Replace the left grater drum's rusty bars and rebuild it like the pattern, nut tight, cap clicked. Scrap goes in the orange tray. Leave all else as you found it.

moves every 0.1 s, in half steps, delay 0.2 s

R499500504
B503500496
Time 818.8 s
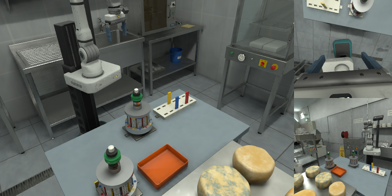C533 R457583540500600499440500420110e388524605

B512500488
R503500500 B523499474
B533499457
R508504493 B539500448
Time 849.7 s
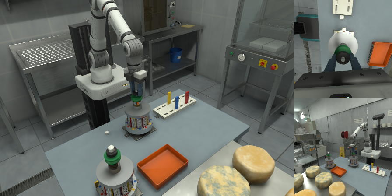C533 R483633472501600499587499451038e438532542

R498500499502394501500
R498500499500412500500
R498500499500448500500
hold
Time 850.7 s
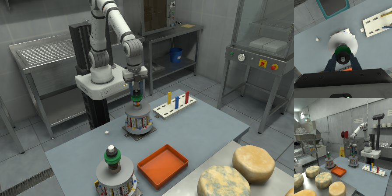C533 R483632472500600500594500535038e438532542

R498500499499574502500
R500500500499594502500
R502498501500606500500
R500498500500614500500
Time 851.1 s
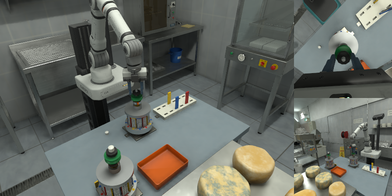C533 R483633472500600500599500486045e438532542

R498500499500616500500
R500500500499618502500
R502500501501618503500
R500500500502618501500
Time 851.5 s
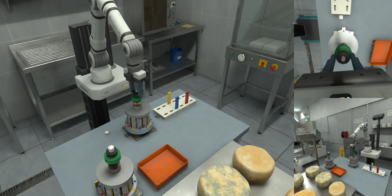C533 R483633472500600500554500416045e438532542

R500500500500616500500
R499498502499616502500
R499498502499618502500
R500500500500618500500
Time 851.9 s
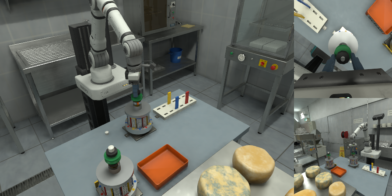C533 R483632472500600500471500404045e438532542

R500500500500618500500
R500500500500618500500
R500500500499616502500
R500500500499616502500
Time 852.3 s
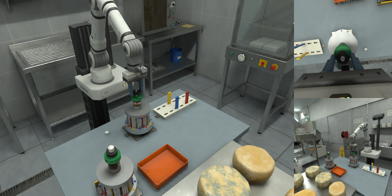C533 R483632472500600500408500460045e438532542

R500500500500618500500
R500500500500618500500
R500498500500618500500
R500500500500618500500
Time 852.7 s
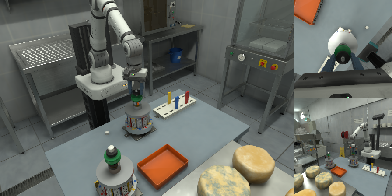C533 R483633472500600500410500544045e438532542

R500500500500618500500
R500500500500616500500
R500498500499616502500
R499500502501616503500
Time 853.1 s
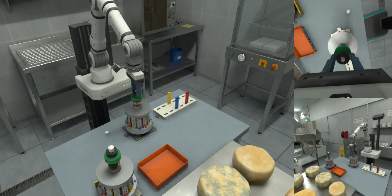C533 R483633472500600500476500597045e438532542

R499500502500608500500
R500500500500594500500
R500498500500572500500
R500500500500552500500
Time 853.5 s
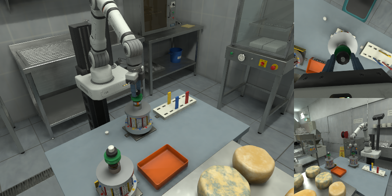C533 R483632472500600500552500586045e438532542

R500500500500528500500
R500500500499510502500
hold
R500500500
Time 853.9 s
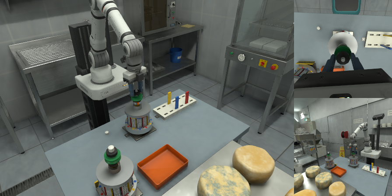C533 R483633472500600500571500570045e438532542

R498498499501496498460
R498498499501476498460
R500500500500454500460
R500500500500428500490
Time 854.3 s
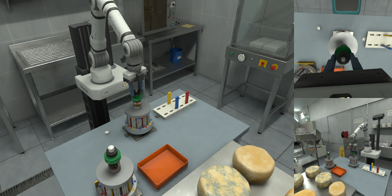C533 R483632472500600500566500575039e438532542

R500500500500408500490
R500500500500394500490
R500500500501386498500
R500500500501382498500
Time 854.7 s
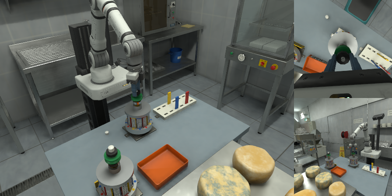C533 R483632472500600500519500598038e438532542

R499500502501382498500
R499500502501382498500
R499500502501382498500
R499500502501382498500
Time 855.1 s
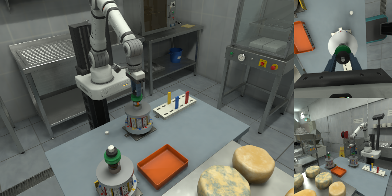C533 R483632472500600500429500571038e438532542

R499500502501382498500
R499500502501382498500
R499500502501382498500
R499498502501382498500
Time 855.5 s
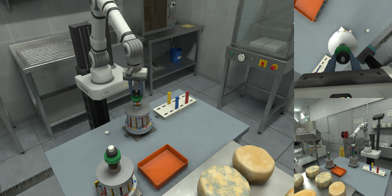C533 R483632472500600500400500492038e438532542

R499498502501382498500
R497498501501382498500
R497498501503382499500
R497496501503384499500
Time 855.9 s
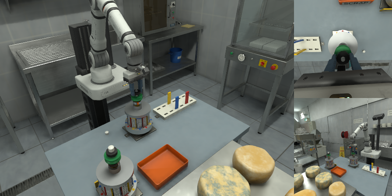C533 R483632472500600499442499418038e438532542

R497496501503384499500
R497496501503382499500
R497496501503382499500
R497494501503382499500
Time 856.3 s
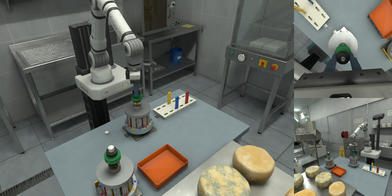C533 R483632472500600499525499403038e438532542

R497494501503382499500
R497494501501382498500
R498494499501384498500
R500498500500392500500
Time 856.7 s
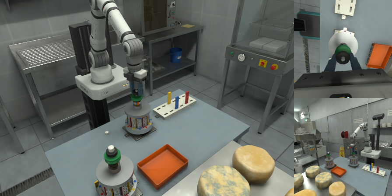C533 R483631472500600500590500457038e437532542

R500500500500406500500
R500500500500426500500
R500500500500448500500
R500500500500472500500
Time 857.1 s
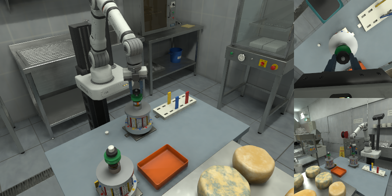C533 R483631472500600500597500524038e437532542

hold
hold
R500480500
R500460500
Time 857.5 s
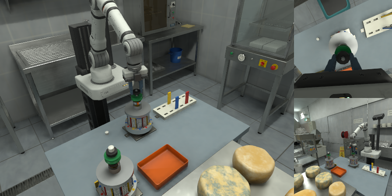C533 R483631472500600500593500536038e438532542

R497450501500512500500
R495454498500528500500
R489470491500550500500
R481488485500568500500
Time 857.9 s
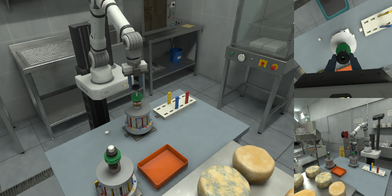C533 R483622472500600500596500527038e435531545

R473506477500578500500
R468518475500580500500
R464528473499580502500
R463532470499580502500
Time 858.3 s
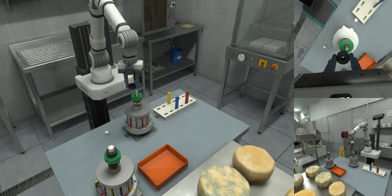C533 R477623467501600500596500473038e434531543

R461538469499580502500
R459544469500580500500
R459548469500580500500
R459552469500580500500
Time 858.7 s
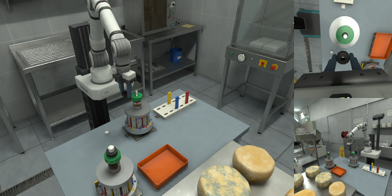C533 R469631461500600500564500424038e433533537

R461558469499580502500
R461564469499580502500
R461572469499580502500
R462578472500580500500
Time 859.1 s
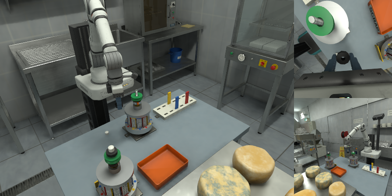C533 R462642455500600500518500402038e433536531

R464588473500580500500
R468600475500580500500
R472612479499576502500
R479618484499568502500
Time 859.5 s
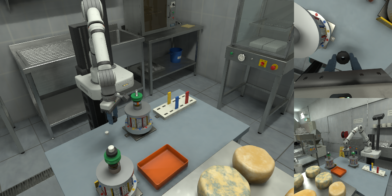C533 R453663448500600500453500412038e432545517

R488606492499552502500
R495588496498534499500
R498562499498516499500
R499540502500506500500
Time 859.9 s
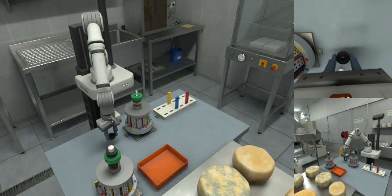C533 R450686445500600500422500437038e434556504

R500518500
hold
hold
R500500500
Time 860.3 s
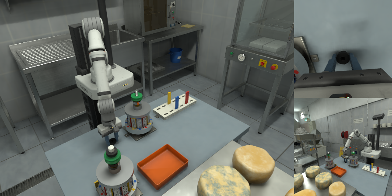C533 R450691445500600500420500439038e435559501

hold
hold
hold
R500500500500500500518
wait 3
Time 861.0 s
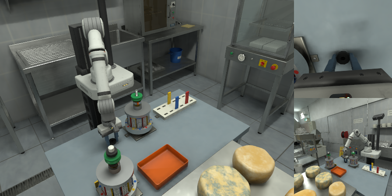C533 R450691445500600500420500439041e435559502

hold
hold
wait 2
R500474500
R502446501498496499500
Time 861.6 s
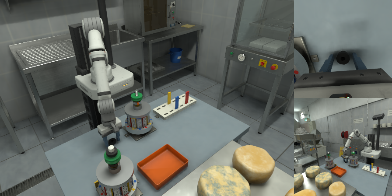C533 R450691445500600500420500439056e435559502

R506422505491480491500
R513410510483464484504
R519400517479454478500
R524396524481450474500
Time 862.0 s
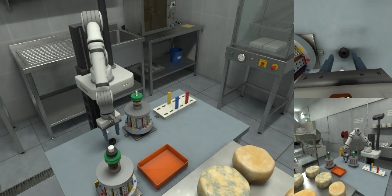C533 R451676446506600494430500429056e432549511

R531398529482448472500
R535404533485446469500
R538410537489444466500
R541418540490442463500
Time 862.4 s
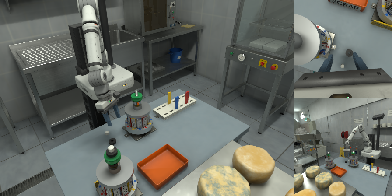C533 R457656451526596487457500410060e427539524

R544432544494440460500
R545450546498438460500
R546474545502440461500
R543496541505444465500
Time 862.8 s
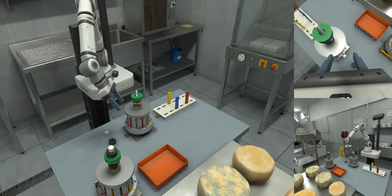C533 R466639462557582502504500400060e422533533

R537516530506462476500
R529524518505482489500
R517516510
hold
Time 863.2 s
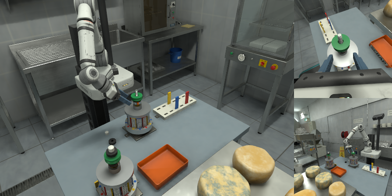C533 R475641468567571523532500405060e424538524

hold
hold
R512514503
R523528508
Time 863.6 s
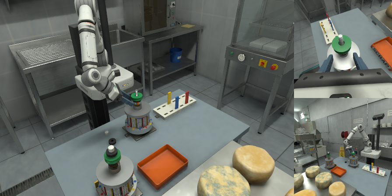C533 R475642469567571523532500405060e424538524

R530534511
R532532512
R530530511
R526530510
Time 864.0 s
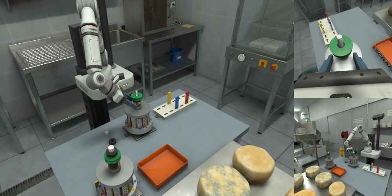C533 R481648471567571523532500405060e427540521

R516518507
hold
hold
R498500499500500500460
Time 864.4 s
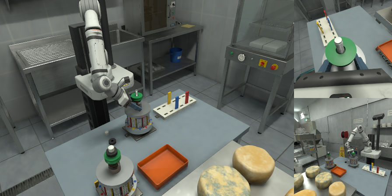C533 R485652472567571523532500405060e430542520

R501500498500500500460
R500500500500500500460
R500500500500500500460
R500500500500500500490
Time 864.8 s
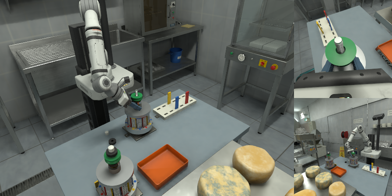C533 R485652472567571523532500405043e430542520

R500500500500500500490
R500500500500500500490
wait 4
R500490500
R500478500
R500470500
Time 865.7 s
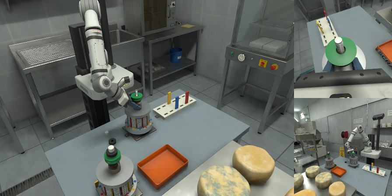C533 R485652472567571523532500405043e430542520

R498468499
R498468499
R497468501
R497468501
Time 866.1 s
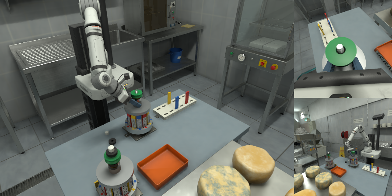C533 R485646472567571523532500405043e429540523

R498470499
R498472499
R498468499
R498456499
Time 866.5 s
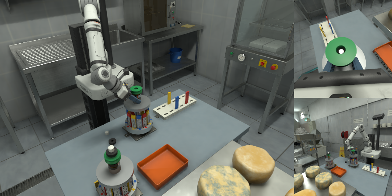C533 R485641472567571523532500405043e428537526

R498446499
R498434499
R498428499
R497428501
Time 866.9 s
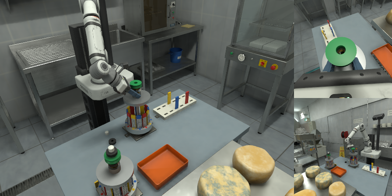C533 R485630472567571523532500405043e427534532

R499436502
R495446498
R485458493
R470468484
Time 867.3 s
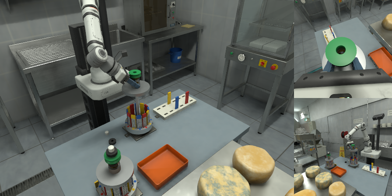C533 R484617472567571523532500405043e425531538

R454478475
R434496466
R421512460
R417530456
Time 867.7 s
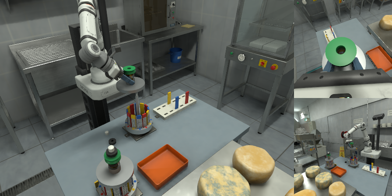C533 R477613468567571523532500405043e423531538

R417544456
R420556458
R425562462
R430568465
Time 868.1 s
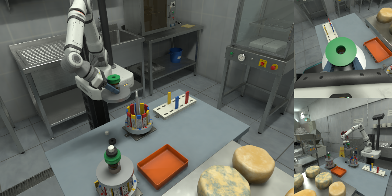C533 R457623458567571523532500405043e416537526

R434572466
R436578467
R439580470
R442582472
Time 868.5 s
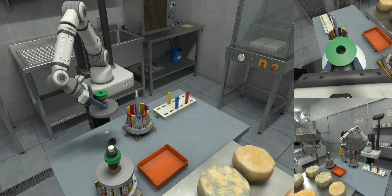C533 R443639450567571523532500405043e410545514

R447584472498502499500
R449586473
R452586476
R457586479
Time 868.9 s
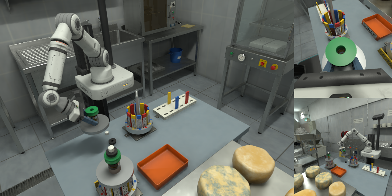C533 R431658444567571522532500405043e403557502

R463582484
R473570488
R482556492
R491538496
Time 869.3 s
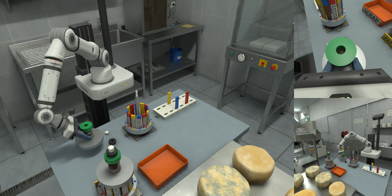C533 R423676440567571522532500405043e398570493

R496526498
R499518502
R499516502
R500508500
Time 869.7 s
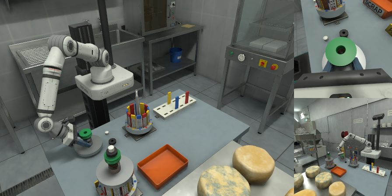C533 R422684439567571522532500405043e396575490

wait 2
R499498502
R499500502
hold
R500500500
hold
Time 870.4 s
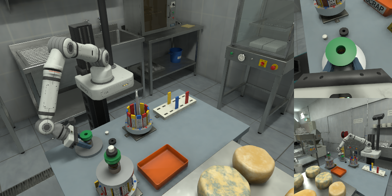C533 R422685439567571523532500405043e396577489

hold
R498496499500500500500
hold
hold
hold
R502500501500500500517
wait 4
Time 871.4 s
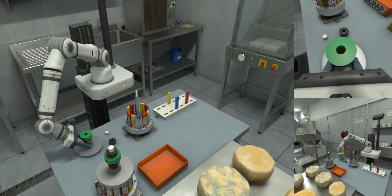C533 R422685439567571523532500405048e396577489

hold
hold
hold
R479480493
R458460486
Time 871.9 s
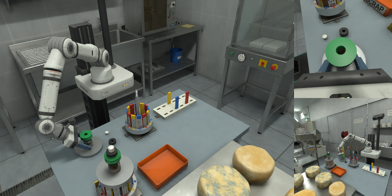C533 R422685439567571523532500405060e396577489

R443442481
R440438482
R450448489498502504500
R464462502497504507464
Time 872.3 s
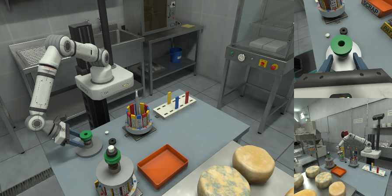C533 R413676436567571522532500405060e393575491

R481464529495510515500
R489460559494514524500
R501456586493514530500
R512454602493516530500
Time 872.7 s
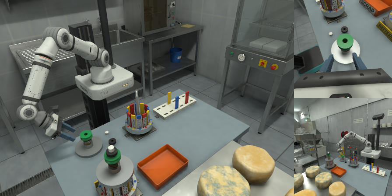C533 R406666441560578515525500403047e392561501

R523456605495516531500
R532456604495516531500
R545458601497516531500
R553460596499516532500
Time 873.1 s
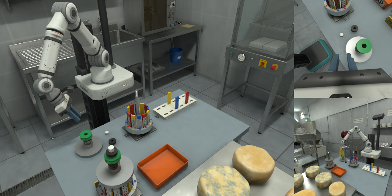C533 R410657463542590505513499401024e402539525

R564462588501516533500
R572464578501516533500
R583470565501518531500
R589474555503518532500
